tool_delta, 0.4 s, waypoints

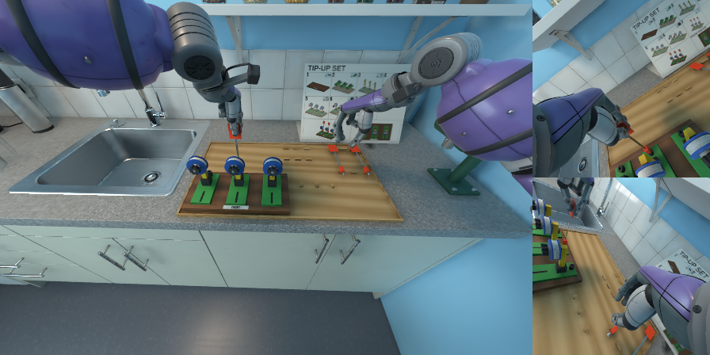R 216 257 413, 0 100 0, -55 0 84, 22, tips 15 28 124, 23 65 125, 6 65 125, -10 40 66. L -80 230 418, 1 100 4, -3 4 -100, 0, tips 15 -41 123, 24 -51 125, 6 -51 125, -10 -42 56. Base. Head 2 44. Camera 426, 0 69 72, 100 0 0

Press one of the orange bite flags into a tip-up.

R500500500500500500499t500500500r500500500 L500501509500500500501t507460474i494522488m498520487r500500500 B500500500
